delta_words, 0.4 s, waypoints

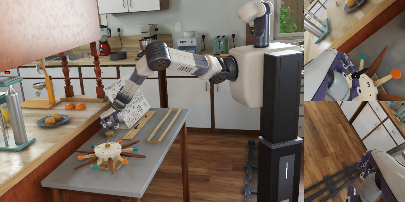R 630 576 2085, 0 100 0, -28 0 96, 27, tips 16 18 107, 16 76 107, 6 44 74, -10 41 66, -22 39 60. L -261 639 1587, -2 100 0, 95 2 -30, 5, tips 18 -32 106, 19 -60 108, 6 -45 63, -10 -43 56, -22 -42 51. Base. Camera 1593, -2 30 95, 100 8 0

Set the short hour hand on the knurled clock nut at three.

R right 0 close 1t500500500i500500500m500500499r500500500l500500500 L left 16 down 21 near 59 tipaway 0 close 5t501491496i502509495m500500500r500501500l500500500 B500500500
